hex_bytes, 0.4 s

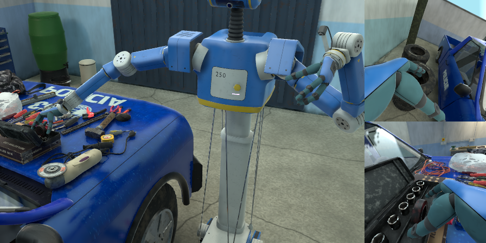R -709 793 1502, -29 68 -67, -92 0 40, 61, tips 15 -4 124, 15 98 126, 6 44 74. L 330 366 951, -86 51 7, -3 -19 98, 96, tips 15 12 123, 21 -106 124, 4 -106 125. Base. Camera 924, 0 45 89, 100 1 0

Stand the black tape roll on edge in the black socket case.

8908026128008008005DD8008008008008008008008008008027FF804800800800000800800800800800800800800800800800800
